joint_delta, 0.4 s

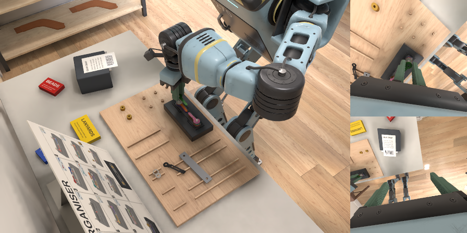R joints 161 49 -94 103 121 -108 59, 438 -249 339, 0 0 -100, 0 -100 0, 110. L joints 129 37 -97 121 94 -85 17, 419 126 88, 0 1 -100, -92 -39 0, 18. Torso joints 337. Base. Camera 800 732 860, -33 -54 -78, -84 55 -3

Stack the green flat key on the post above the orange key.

L484499490502478510504494 B500500500
